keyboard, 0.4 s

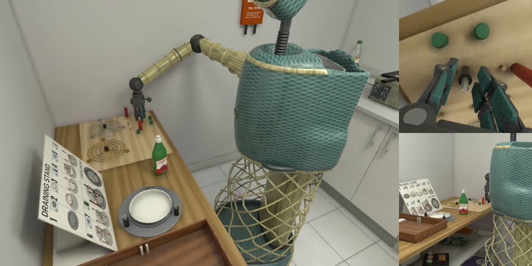R -378 796 1408, 1 100 0, -18 0 -98, 35. Base. Camera 845, 1 55 84, 100 -2 0

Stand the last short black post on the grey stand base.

> a1 x35
